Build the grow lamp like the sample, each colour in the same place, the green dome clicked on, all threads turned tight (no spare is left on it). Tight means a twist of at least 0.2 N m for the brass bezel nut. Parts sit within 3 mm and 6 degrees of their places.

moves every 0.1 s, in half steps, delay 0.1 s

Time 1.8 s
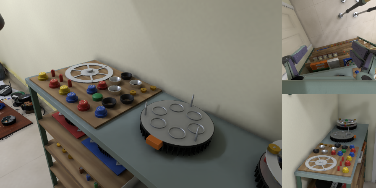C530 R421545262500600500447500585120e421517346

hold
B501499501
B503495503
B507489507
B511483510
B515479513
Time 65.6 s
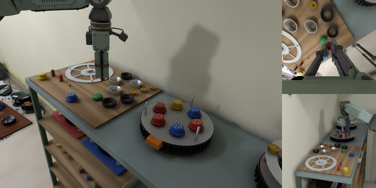C530 R473573408499600500515500401012e384525404

R591492436e598510529
R591498436
R590500438e600502512
R586504439e602518512
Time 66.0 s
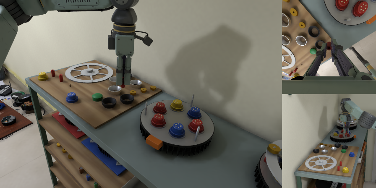C530 R492572394499600500515500401012e404524409

R570510452e584516506
R553514464
R528510481
R509504494
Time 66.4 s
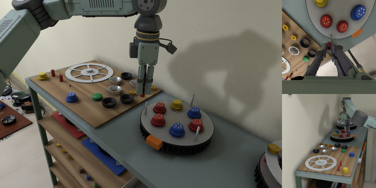C530 R507573384499600500515500401012e422526410

hold
hold
hold
hold
R506506500
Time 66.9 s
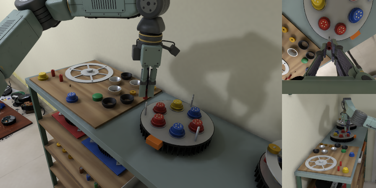C530 R509574383500600500515500401012e423526410

R510512500
R508516500
R502518501
R500522500
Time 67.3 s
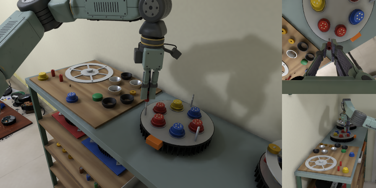C530 R510577383500600500515500401012e425527410

R500528500
R500538500
R500546500
R500544500
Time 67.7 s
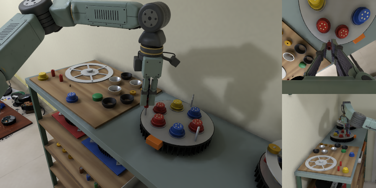C530 R510583383500600500515500401012e425530411

R500536500
R500522500
R500512500
hold
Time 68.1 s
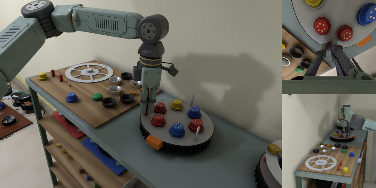C530 R510590383500600500515500401012e425533412

hold
hold
R500500500500500500511
hold
hold
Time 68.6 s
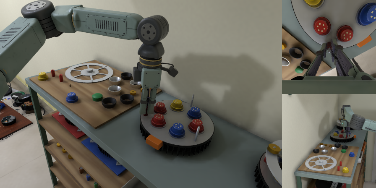C530 R510590383500600500515500401013e425533412

hold
hold
hold
R500472500
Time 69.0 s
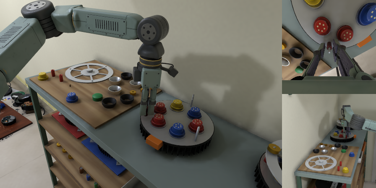C530 R510590383500600500515500401024e425533412

R498446500
R486442510
R472456519
R446476538
